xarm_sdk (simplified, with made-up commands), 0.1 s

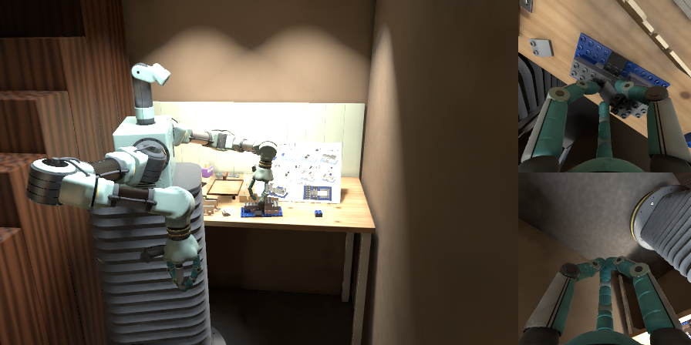R 149 -518 170, 1 -1 -100, 14 99 0, 0, tips 0 -7 146, 7 5 146, -6 5 146. L 456 233 72, -20 -8 -98, 62 76 -19, 31, tips 0 26 147, 16 -9 145, -22 -13 146. Base. Camera 226 -1427 810, 13 93 -34, 99 -14 -1
right.set_servo_cartesian([149.1, -518.2, 169.6, -179.7, 0.4, 172.1])
right.set_gripper_position(0)
right.move_thumb(0.0, -6.8, 146.3)
right.move_index(7.4, 4.7, 146.0)
right.move_middle(-5.8, 4.8, 146.3)
left.set_servo_cartesian([456.0, 232.6, 71.6, -169.0, -5.5, 139.6])
left.set_gripper_position(186)
left.move_thumb(0.0, 26.0, 146.7)
left.move_index(16.4, -9.4, 144.6)
left.move_middle(-22.1, -13.4, 146.1)
base.move(0.0, 0.0, 0.0)

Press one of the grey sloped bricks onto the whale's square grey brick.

right.set_servo_cartesian([148.9, -518.2, 169.7, -179.7, 0.4, 172.1])
right.move_thumb(0.0, -3.8, 145.3)
right.move_index(3.3, 3.6, 144.1)
right.move_middle(-1.6, 1.9, 143.8)
left.set_servo_cartesian([456.2, 232.4, 76.5, -169.0, -5.5, 139.6])
left.set_gripper_position(215)
left.move_thumb(0.0, 27.2, 146.6)
left.move_index(19.4, -11.4, 144.6)
left.move_middle(-23.4, -13.9, 145.9)
base.move(-0.2, 0.1, 0.0)
